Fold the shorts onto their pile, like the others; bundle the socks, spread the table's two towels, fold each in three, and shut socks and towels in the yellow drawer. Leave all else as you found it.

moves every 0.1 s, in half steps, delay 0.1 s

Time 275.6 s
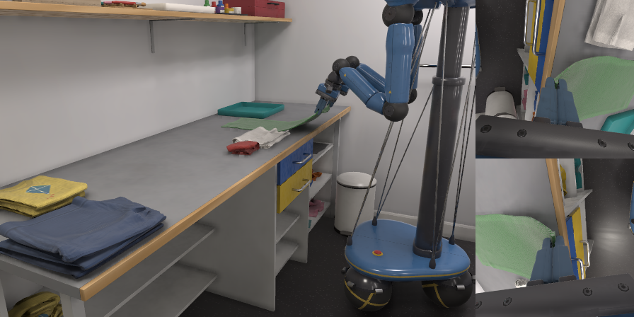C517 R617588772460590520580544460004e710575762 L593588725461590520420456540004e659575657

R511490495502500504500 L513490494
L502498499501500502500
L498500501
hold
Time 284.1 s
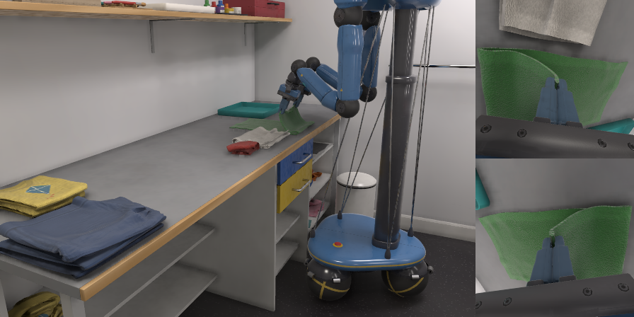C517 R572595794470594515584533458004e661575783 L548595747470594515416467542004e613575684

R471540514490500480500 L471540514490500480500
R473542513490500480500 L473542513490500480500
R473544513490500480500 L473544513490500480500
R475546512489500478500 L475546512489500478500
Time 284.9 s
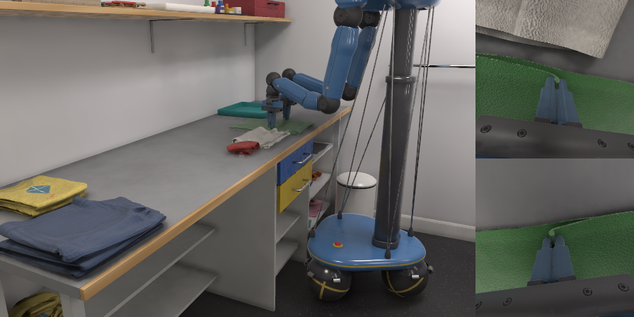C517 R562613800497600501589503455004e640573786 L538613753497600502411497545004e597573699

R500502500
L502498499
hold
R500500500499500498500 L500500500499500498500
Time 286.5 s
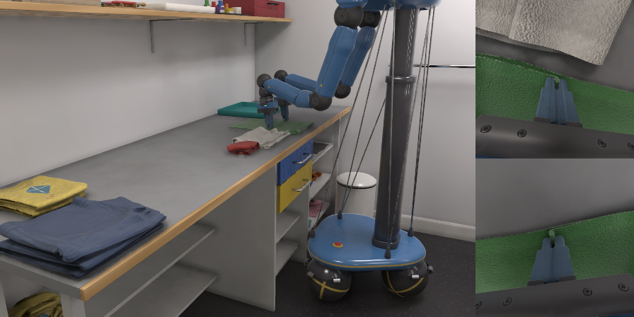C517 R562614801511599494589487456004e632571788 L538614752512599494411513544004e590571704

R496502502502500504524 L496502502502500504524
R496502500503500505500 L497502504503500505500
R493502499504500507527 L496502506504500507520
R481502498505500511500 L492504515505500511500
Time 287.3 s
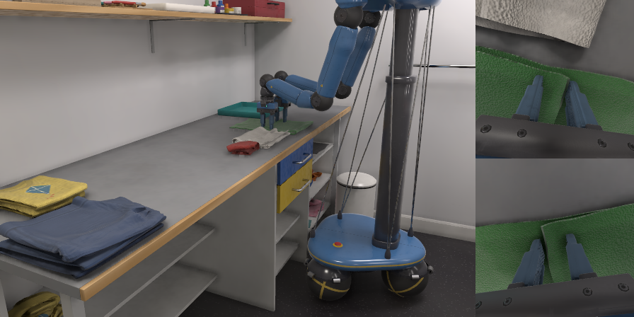C517 R553615799498600501589502455034e631571787 L533615760498600501411498545034e591571705

R452496501504500509500 L469496537505500511500
R453494510504500509500 L464494531504500509500
R457490517504500509500 L460490524504500507500
R460484522504500507500 L458484519504500507500
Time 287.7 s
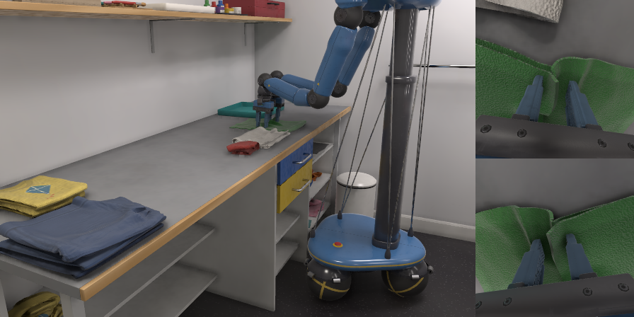C517 R543614801492600504589509455034e625569787 L526614767492600504411491545034e587569710

R463480525503500505500 L461482515503500505500
R469478527503500505500 L460478509503500505500
R471478528503500505503 L460476504503500505500
R475474530 L460474500503500505500
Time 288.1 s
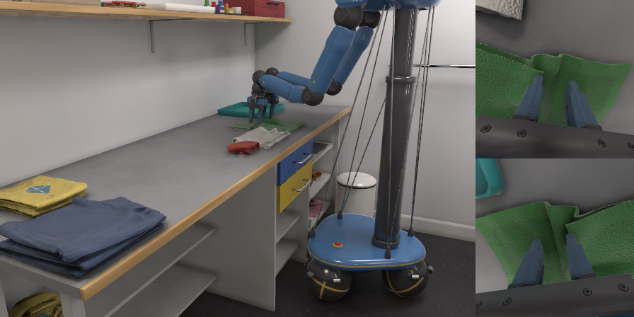C517 R535609807488599506589513456034e620566790 L517609769488599506411487545034e582566713

R480472532502500504500 L463472498502500504500
R486476527502500504500 L471476494502500504500
R492484520502500504500 L479482495
R495490509 L489490496
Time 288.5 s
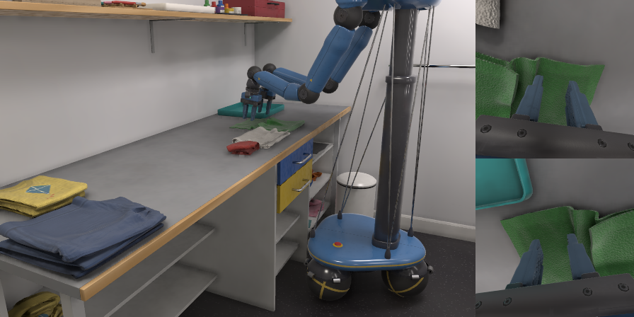C517 R532604813486599507588516456037e616564792 L510604768486599507412484544034e578565714

R499496503
hold
hold
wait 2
R509500491499500498500 L513500498
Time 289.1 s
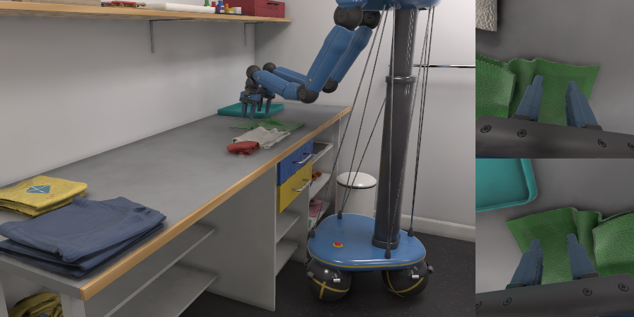C517 R532604813486599507588516456037e616564792 L509604768485599507412484544034e578564714

R520500481498500496497 L527502496498500496500
R529502472497500495500 L539504494497500495500
R537506466496500493500 L550506493496500493497
R540510463496500491500 L554508491496500491497
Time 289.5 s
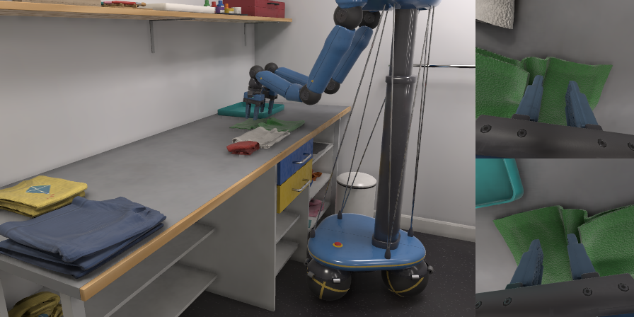C517 R537605807489599505589512455036e620566790 L517605767489599506411488545034e582566712

R540510463496500491495 L553512490496500491500
R540514464496500493500 L553514490496500493500
R540516467496500493500 L553516490496500493500
R538522468496500493500 L547522490496500493500
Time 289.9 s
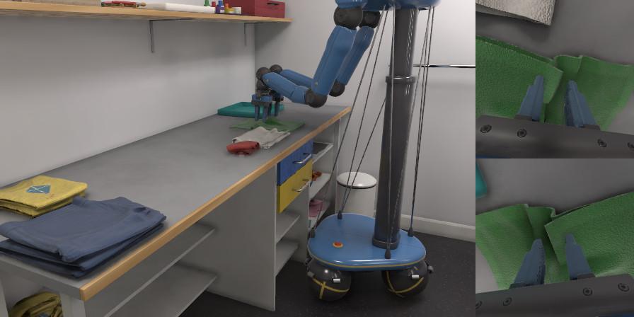C517 R546608799495600503589506455031e626569787 L529608765495600503411494545031e588569709

R531528473496500493500 L540528491496500493500
R519528484 L526530494
R510526493 L510524497
R504516498 L504514500
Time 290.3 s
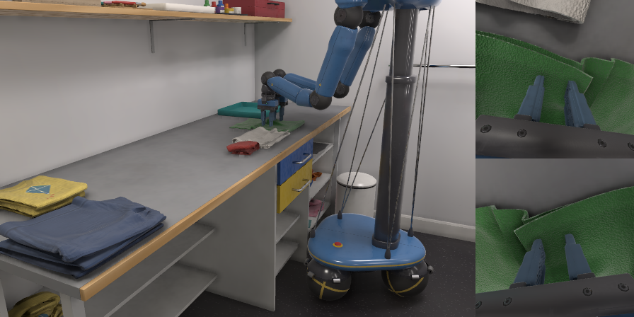C517 R551614795498600501589502455031e630570786 L535614763498600501411497545031e591571707

hold
R500498500500500500497 L500500500
L500500500500500500497
L500500500500500500496
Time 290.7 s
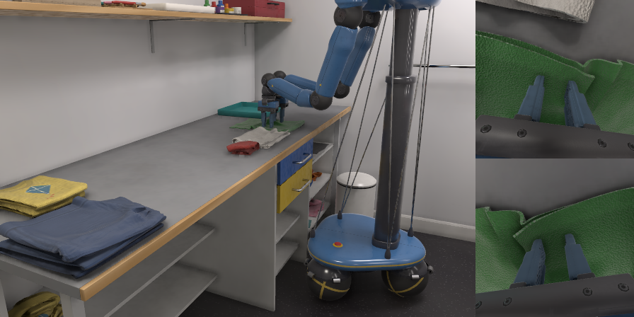C517 R551614795498600501589502455031e630570786 L535614763498600501411498545031e591571707

L500500500500500500508
hold
R500500500 L500498500500500500503
hold
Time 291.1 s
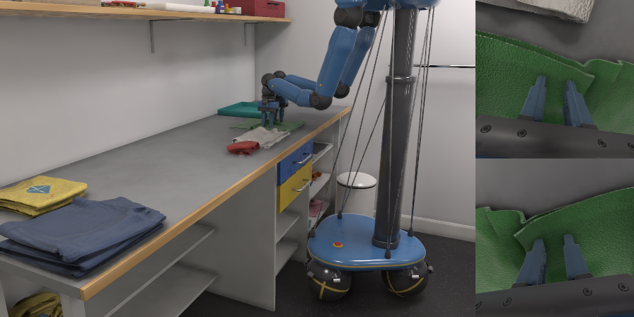C517 R551614795498600501589502455028e630570786 L535614764498600501411498545030e591571707

hold
R500500500500500500503 L500500500
hold
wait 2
R500498500500500500497
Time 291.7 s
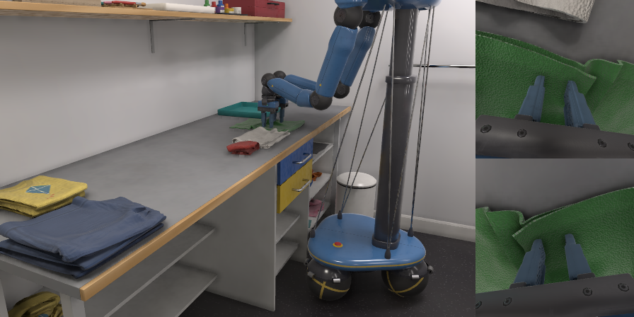C517 R551615795498600501589502455031e630570786 L535614764498600501411498545030e591571707

L499500498
R498498501 L497500499
hold
hold
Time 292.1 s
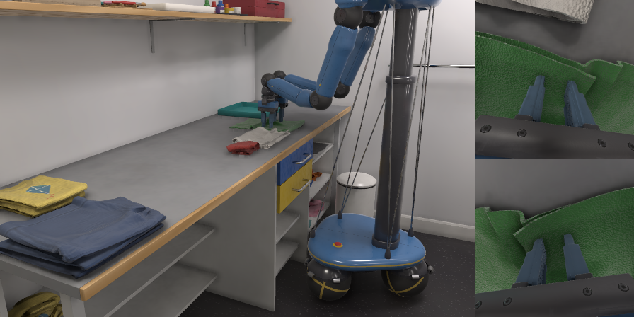C517 R551614796498600501589502455028e630570786 L535614763498600501411498545030e591571707

hold
hold
R500500500500500500503
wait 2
R500504500 L500504500
R500510500 L500510500
R502508499500500500497
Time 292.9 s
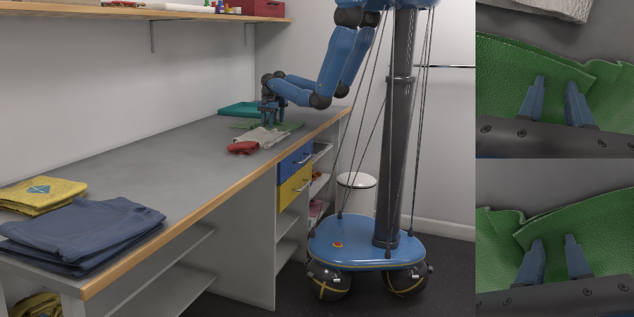C517 R551615796498600501589502455031e630570786 L535615764498600501411498545030e591571707

hold
L500504500
R500502500500500500496
hold
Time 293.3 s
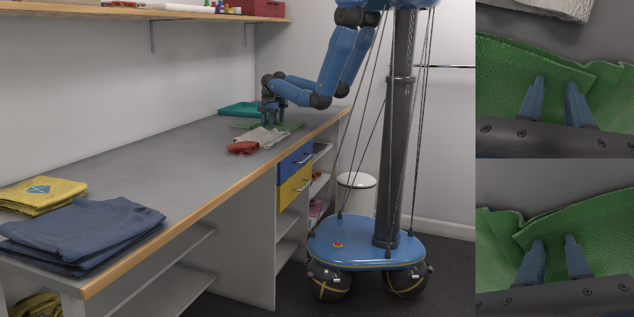C517 R551615796498600501589502455027e630570786 L535615764498600501411498545030e591571707

R500504500500500500503
hold
R500502500
hold
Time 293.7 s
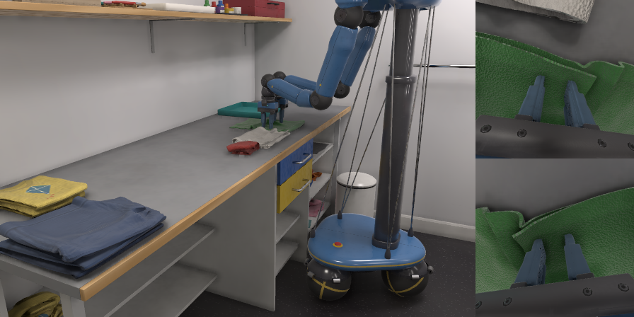C517 R551615796498600501589503455030e630570786 L535615764498600501411498545030e591571707

hold
R504502503 L500504496
R505502506 L497504490
R508504512 L495504485
R510504515 L493504481
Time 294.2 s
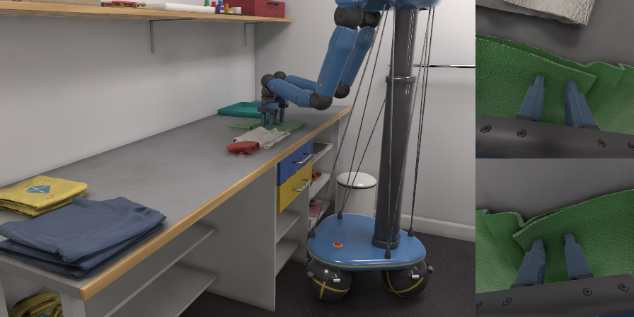C517 R551615797498600501589503455030e631571786 L534615762498600501411497545030e591571706

R511502517 L492504479
R511502517 L493504481
R510504515 L494504483
R508504512 L496504487
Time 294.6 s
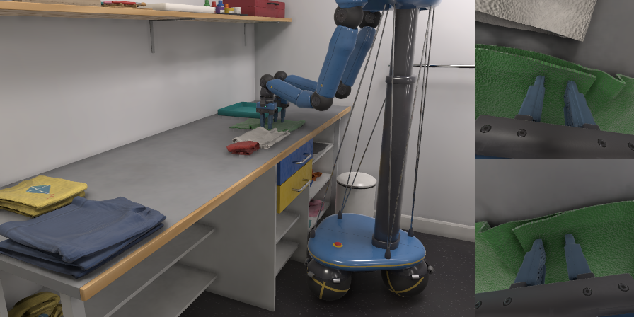C517 R553615800497600501589503455030e632571787 L533615759498600502411497545030e591571704

L497504490
hold
hold
hold
R502486504 L498488496
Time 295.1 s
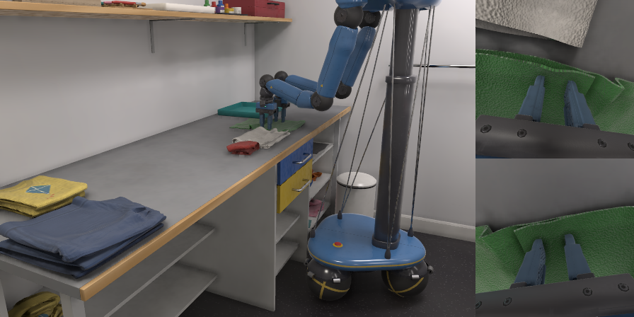C517 R553615801497600501589503455030e632571787 L532615758498600502411497545030e592571704

R496470506501500502503 L492472497501500502503
R480458514503500505500 L476458505503500505500
R464454522503500505504 L461452515504500507504
R448462530503500505500 L445462525504500507500
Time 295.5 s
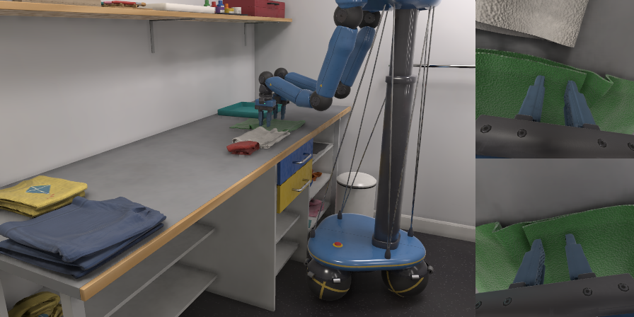C517 R551608803495600502589505455034e628570788 L529609759495600503411494545031e588570706

R439476535503500505500 L435476527501500506500
R435490536 L432488529
R436498538 L433498531500500500500
R438502537499500498500 L435502532499500498500
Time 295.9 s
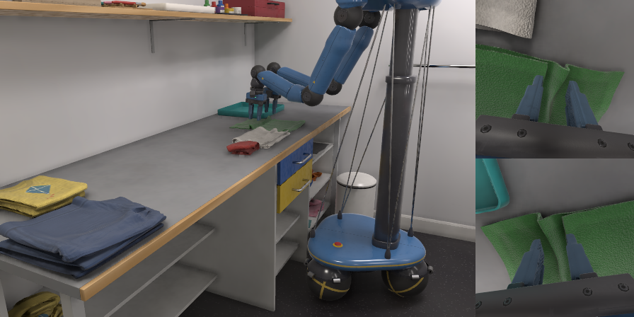C517 R537604811493600503589508455034e616564793 L515604765492600504411491545034e577564714

R438504537499500498503 L435502532499500498500
R438506537499500498500 L435504532499500498500
R441508534498500496500 L437510531498500496500
R449518527496500493500 L448518526497500495500
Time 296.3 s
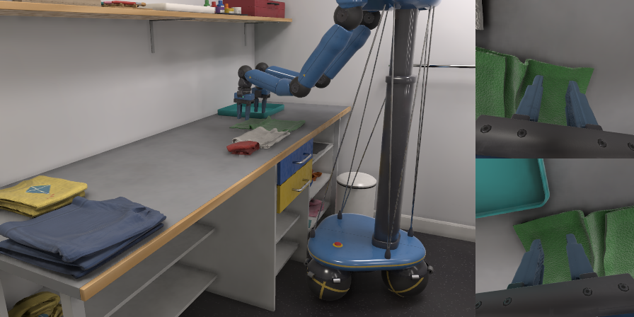C517 R524605819495600502589505455037e602553798 L501605772495600502411494545034e564554723

R457528521496500491500 L459526520496500491500
R466530517496500491500 L468530516495500489500
R475526512496500493500 L477528511496500493500
R486522507497500495500 L487522506497500495500
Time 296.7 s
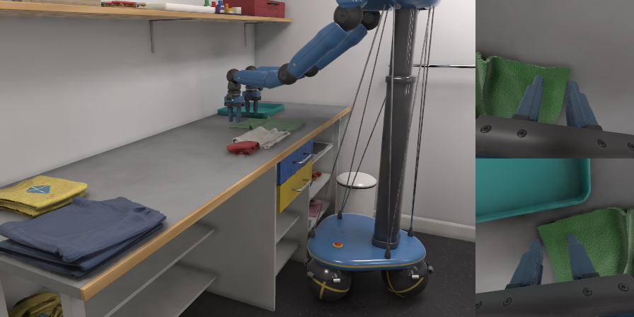C517 R515611824502600499589498455037e588537803 L492611777502600499411502545034e553539730

R495512503 L496510502
L500502500
hold
hold
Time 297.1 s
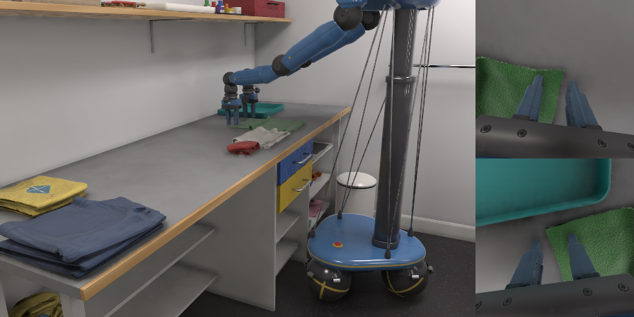C517 R513613825504600498589496455037e585532804 L490614777503600498411504545034e550535732

R502500499
hold
R502504499 L500504500
R502510499 L500508500
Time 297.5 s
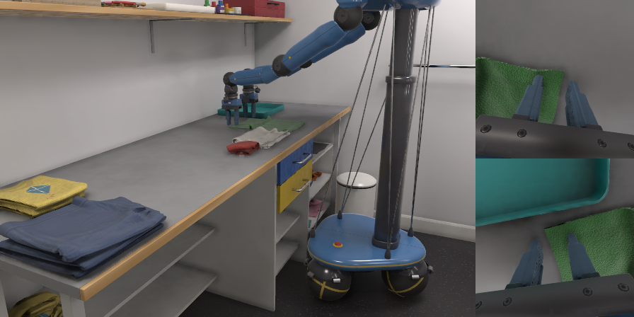C517 R513613824503600498589496455037e585533804 L490614777503600498411504545034e551535732

R502512499 L500510500
R500512500 L500512500
R500508500 L498508501
hold
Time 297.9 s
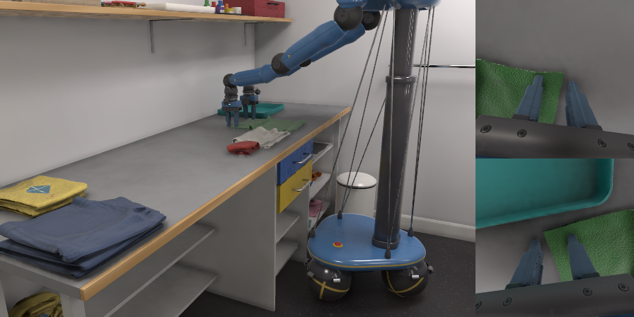C517 R513616824503600498589496455037e583530805 L490616777503600498411504545034e549532733

hold
hold
hold
R500502500
hold
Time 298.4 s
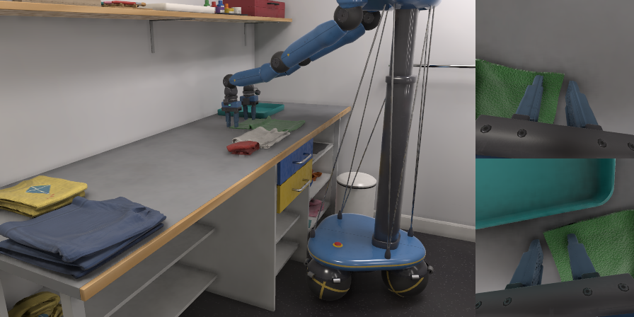C517 R514616824503600498589496455037e583529805 L490616777503600498411504545034e549531733

R500502500
hold
hold
R502502499499500498500 L500504500501498497500
